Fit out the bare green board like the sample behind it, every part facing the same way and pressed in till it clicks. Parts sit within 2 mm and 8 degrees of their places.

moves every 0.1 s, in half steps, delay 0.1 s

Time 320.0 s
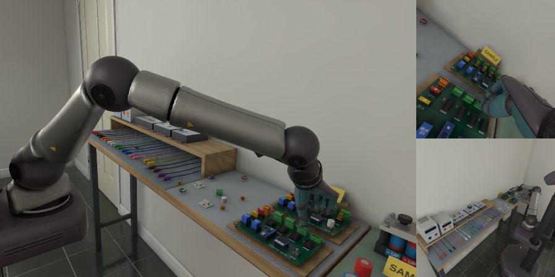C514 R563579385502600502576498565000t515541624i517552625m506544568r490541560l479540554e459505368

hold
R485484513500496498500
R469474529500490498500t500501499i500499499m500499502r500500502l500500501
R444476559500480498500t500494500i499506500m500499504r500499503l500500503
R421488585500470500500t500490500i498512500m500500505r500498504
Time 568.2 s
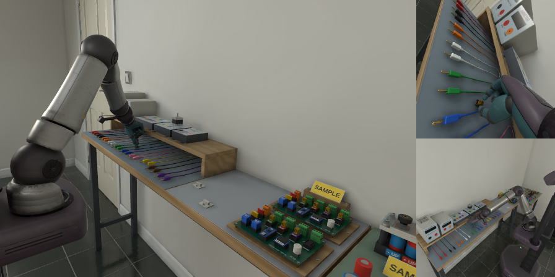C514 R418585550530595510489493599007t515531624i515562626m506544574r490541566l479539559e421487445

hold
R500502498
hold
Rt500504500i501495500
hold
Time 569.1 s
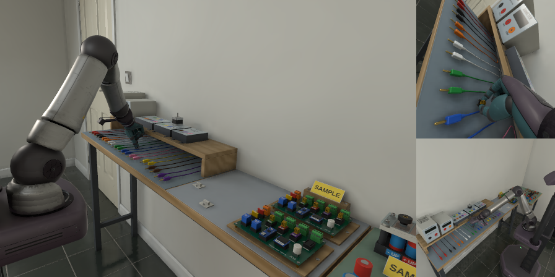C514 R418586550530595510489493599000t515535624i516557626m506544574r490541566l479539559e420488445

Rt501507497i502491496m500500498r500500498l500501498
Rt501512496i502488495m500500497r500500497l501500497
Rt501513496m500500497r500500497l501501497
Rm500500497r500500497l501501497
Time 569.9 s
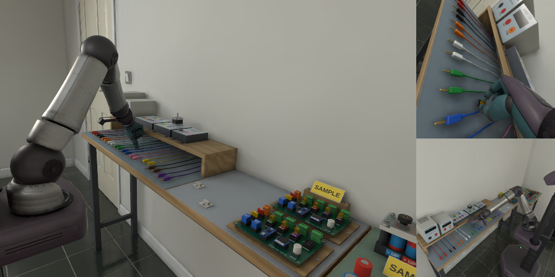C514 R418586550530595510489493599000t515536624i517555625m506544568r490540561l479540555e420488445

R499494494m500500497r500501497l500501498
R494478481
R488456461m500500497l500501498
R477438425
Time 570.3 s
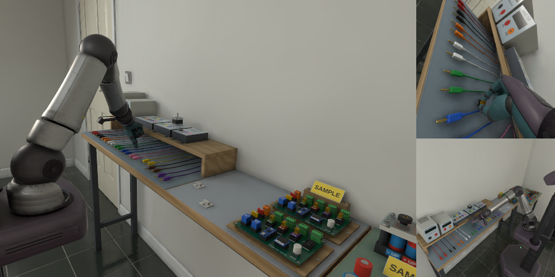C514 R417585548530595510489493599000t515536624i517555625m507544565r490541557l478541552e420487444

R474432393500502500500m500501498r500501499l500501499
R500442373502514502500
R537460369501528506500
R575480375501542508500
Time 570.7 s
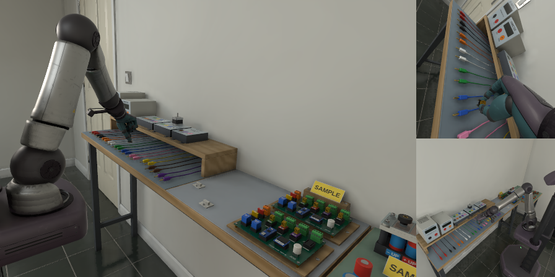C514 R415574530530595510494492599000t515536624i517555625m507545563r490542556l478542551e415478428

R596492381501550510500
R608498384501554510500
R612498386503554510500
R612498386503554510500
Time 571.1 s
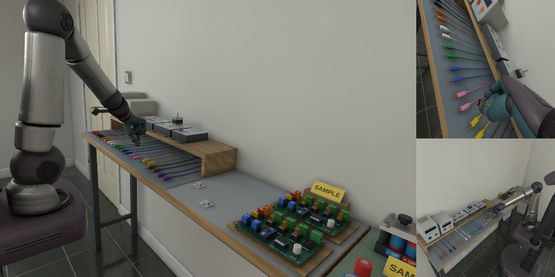C514 R432572509526597503523491597000t515536624i517555625m507545563r490542556l478542551e406473411

R610498386503552510500
R610498386503552510500
R610500386501552510500
R610500386501554508500
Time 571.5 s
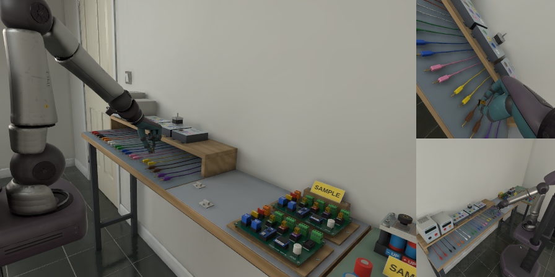C514 R451572490519598498553492584000t515536624i517555625m507545563r490542556l478542551e399472401

R610498386501554508500
R610498386503554508500
R612498386503552510500
R612498386501552508500t503512496r499501499
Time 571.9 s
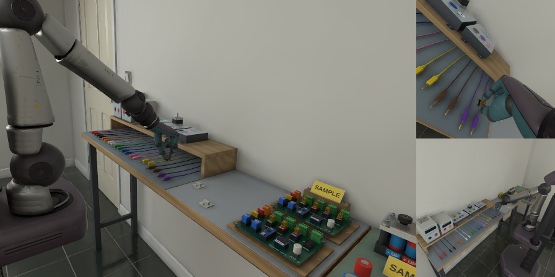C514 R470572470512599494578494562000t515536624i517555625m507545563r490542556l478542551e396472399

R612498386499552508500
R610498386498554504500
R610498386494554501500
R610500386490554501500
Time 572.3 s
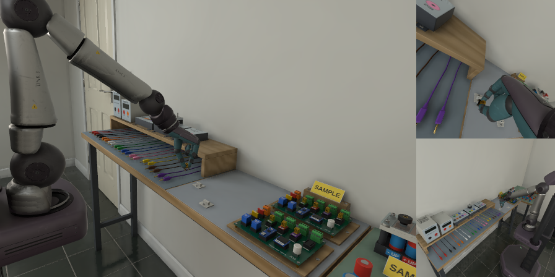C514 R489572450505600492594498534000t516536624i517555625m507545563r489543556l478542551e400472401

R609500388490552501500
R609500388490552499500
R609498388488552499500e578514522
R609498388488554499500
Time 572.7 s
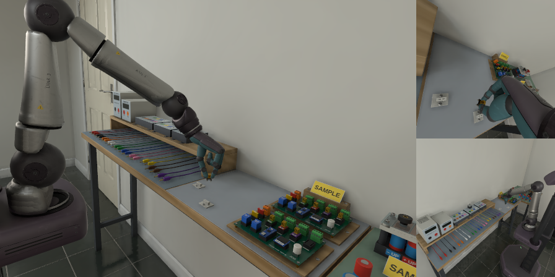C514 R509573430500599485600501503000t516536624i517555625m507545563r489543556l478542551e410473406

R610498386488554499500
R610500386490552499500
R609500388490552501500
R609500388490552501500
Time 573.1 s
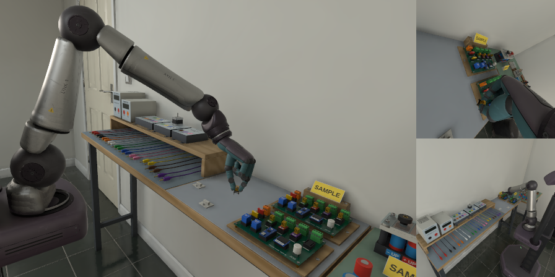C514 R528572410494598480596500470000t516536624i517555625m507545563r489543556l478542551e426477409

R609500388488552501500
R607500390488552499500
R603500393490550499500
R592506402490544499500
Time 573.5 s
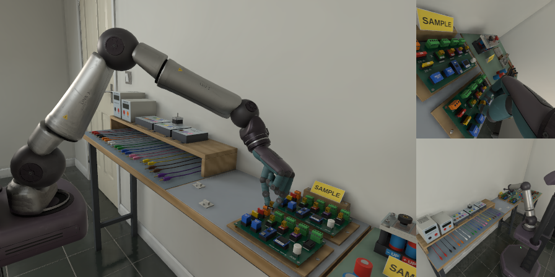C514 R547573390486596477581498442000t516536624i517555625m507545563r489543556l478542551e446487412

R579512415492538499500
R559524433492530497500
R541530450494522497500
R525530470494512497500e537544490
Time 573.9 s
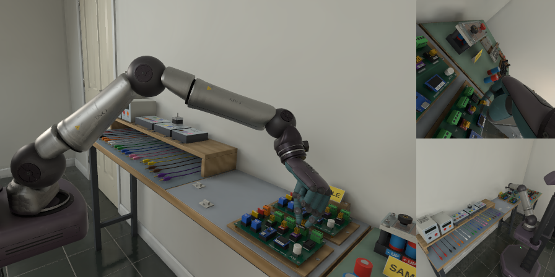C514 R560576376480595477566495425000t516536624i517555625m507545563r489543556l478542551e463502411

R512522483
R503512494
hold
hold
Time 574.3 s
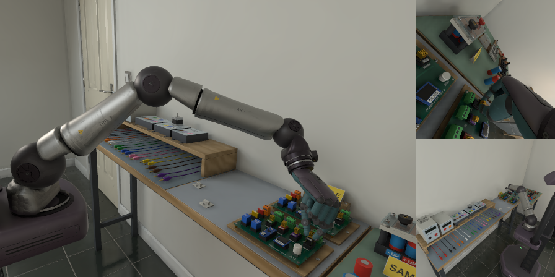C514 R563580373480595475563493423000t516536624i517555625m507545563r489543556l478542551e468507410

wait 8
R498498502
R496498504
hold
hold
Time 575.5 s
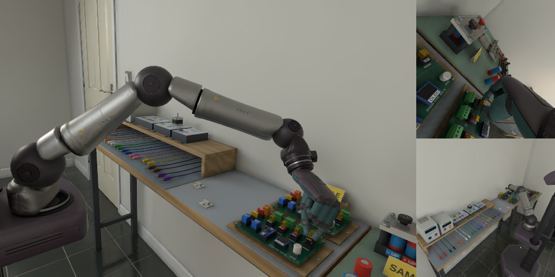C514 R563580373480595475563493423000t516536624i517555625m507545563r489543556l478542551e468507410

R498498500i501489496
hold
hold
hold
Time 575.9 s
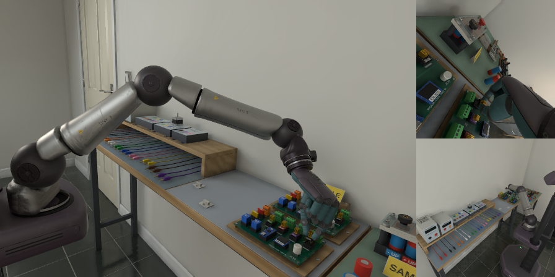C514 R563580373480595475563493423000t516536624i516555625m507545562r489543556l478542551e468507410

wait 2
R498498500502498502500
R498500500502494502500
hold
R498500498
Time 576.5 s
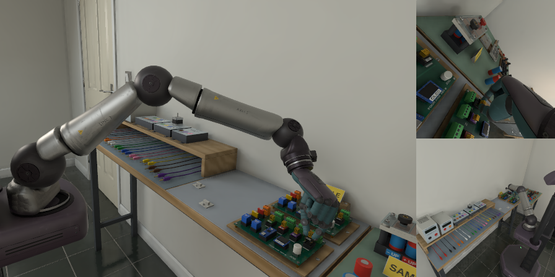C514 R563580373480595476564494424000t516536624i516555625m507545562r489543556l478542551e468507410

R498502498
R498504500
R498504500
R498504500
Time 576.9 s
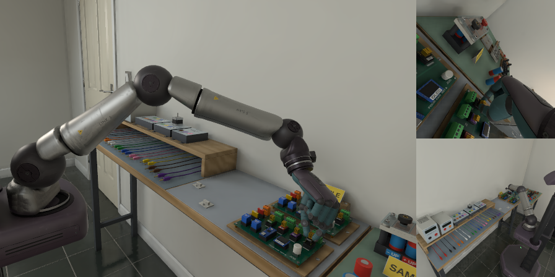C514 R563580373480595475565494425000t516536624i516555625m507545562r489543556l478542551e468507410

hold
hold
hold
R496502500
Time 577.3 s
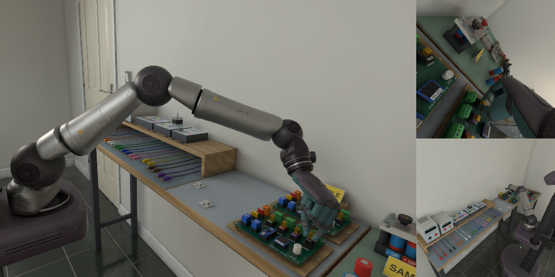C514 R563580373480595475565494425000t516536624i516555625m507545562r489543556l478542551e468507410

hold
hold
Rt501511496
hold
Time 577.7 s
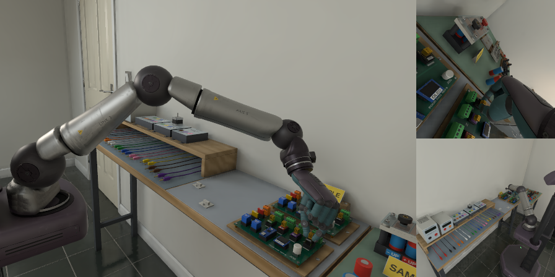C514 R563581373480595475565494425000t516536624i516555625m507545562r489543556l478542551e468507410

hold
R496506500
R496508500502498496500
R496510500
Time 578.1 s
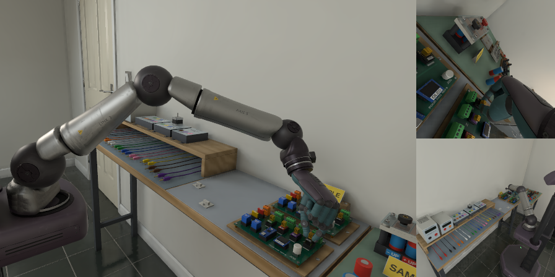C514 R563581373480595475565494425000t516537623i516555625m507545562r489543556l478542551e468507410

hold
hold
R496508500
hold
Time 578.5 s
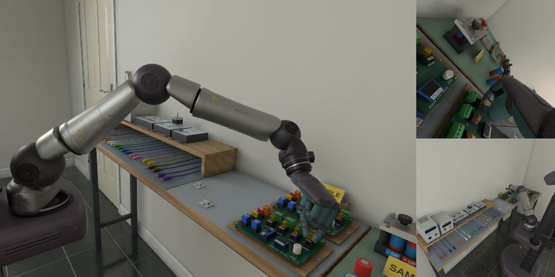C514 R563581373482595476566493425000t515537623i516555625m507545562r489543556l478542551e467506410

hold
R496510500
R496512500
R496518500500500502500
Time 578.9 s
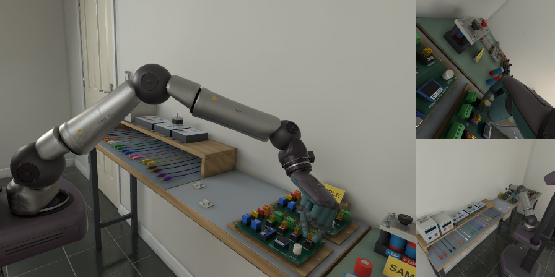C514 R563581373482595476566493425000t515537623i516555625m507545562r489543556l478542551e467506410

R496526502
hold
R494524501
R494522499t502510497i503487495
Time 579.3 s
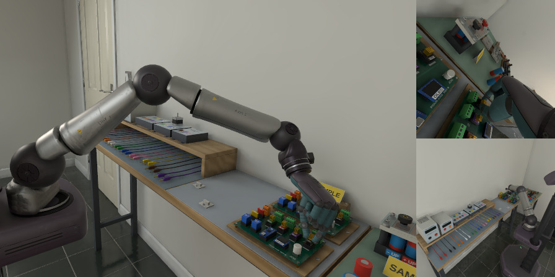C514 R563582374482595475566493425000t515537623i516556626m507545562r489543556l478542551e467507410

hold
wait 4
R494522499
R492524499
R492526499
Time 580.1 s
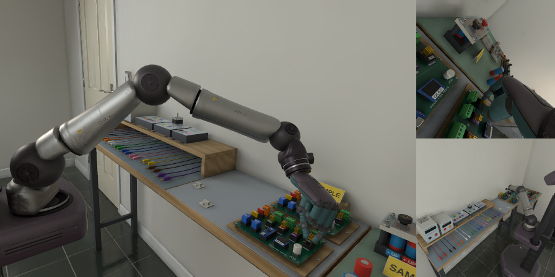C514 R563582373482595475566493425000t515537623i517556626m507545562r489543556l478542551e467507410

R492530499
R492534501502500504500
R490536501
R490536501
hold
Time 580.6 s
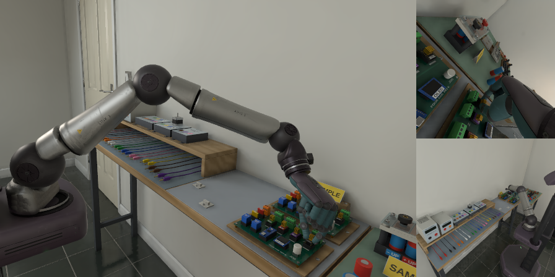C514 R563582374482595475566493425000t515538623i517556626m507545562r489543556l478542551e467507410

hold
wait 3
R490534499506500501500
R488534497508500499500
R488534497510500497500
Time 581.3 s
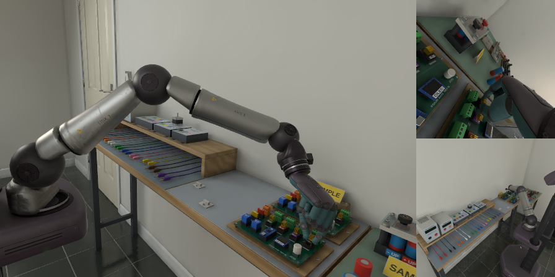C514 R563582374483595475566492425000t515538623i517557626m507545562r489543556l478542551e467506410

R488534497510500497500
R488534499511500495500
R488534499509500495500
R488536499
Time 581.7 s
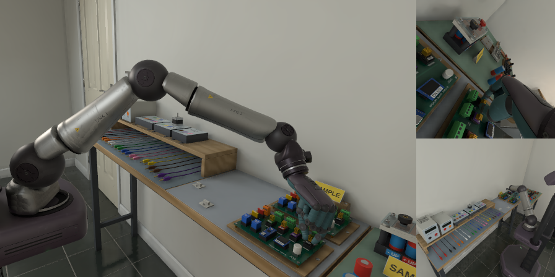C514 R562582373488597480566493425000t515538623i517556625m507545562r489543556l478542551e465504409

hold
hold
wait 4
R492516499
R494500497502502502500t500507498i500489496
